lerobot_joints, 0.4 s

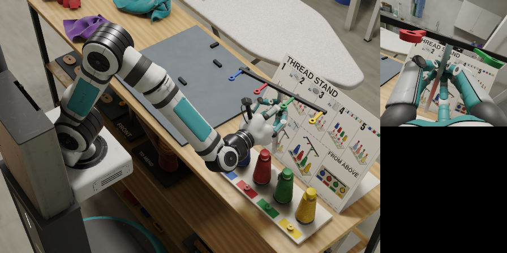R joints 59 16 123 106 75 -18, 531 -328 1100, 99 16 -2, 13 -83 -54, 11, tips 0 -23 146, 9 -2 147, 5 7 147, -5 8 148, -20 -8 146. Torso joints 592. Base. Camera -344 -1069 2259, 41 54 -74, 80 -60 0
{"j1.pos": 58.8, "j2.pos": 16.2, "j3.pos": 122.7, "j4.pos": 105.8, "j5.pos": 74.9, "j6.pos": -17.9, "grip.pos": 7, "thumb_x.pos": 0.0, "thumb_y.pos": -23.1, "thumb_z.pos": 145.5, "index_x.pos": 9.2, "index_y.pos": -2.4, "index_z.pos": 147.1, "middle_x.pos": 5.5, "middle_y.pos": 7.0, "middle_z.pos": 146.9, "ring_x.pos": -4.6, "ring_y.pos": 7.5, "ring_z.pos": 147.6, "little_x.pos": -20.1, "little_y.pos": -8.3, "little_z.pos": 145.9, "t1.pos": 591.5, "forward.pos": 0.0, "left.pos": 0.0, "turn_left.pos": 0.0}

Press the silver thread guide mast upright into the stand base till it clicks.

{"j1.pos": 63.5, "j2.pos": 21.3, "j3.pos": 119.2, "j4.pos": 109.6, "j5.pos": 76.3, "j6.pos": -17.5, "grip.pos": 10, "thumb_x.pos": 0.0, "thumb_y.pos": -8.4, "thumb_z.pos": 137.8, "index_x.pos": -15.9, "index_y.pos": 5.1, "index_z.pos": 128.2, "middle_x.pos": -9.6, "middle_y.pos": -13.9, "middle_z.pos": 128.9, "ring_x.pos": 11.4, "ring_y.pos": -17.4, "ring_z.pos": 124.7, "little_x.pos": -0.9, "little_y.pos": 5.5, "little_z.pos": 133.8, "t1.pos": 591.5, "forward.pos": 0.0, "left.pos": 0.0, "turn_left.pos": 0.0}
